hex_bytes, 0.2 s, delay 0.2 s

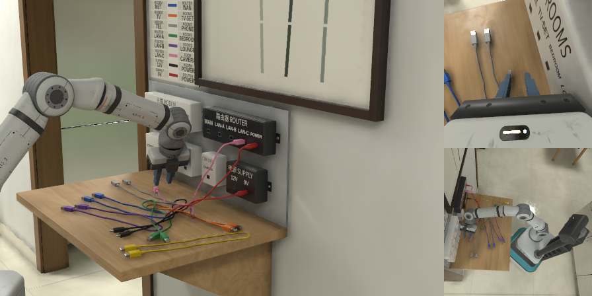R -173 529 1827, -22 85 48, 90 -1 44, 29. Base. Camera 564, 0 23 97, 100 0 0

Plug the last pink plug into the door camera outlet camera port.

8057CA808800800800BD2800800800
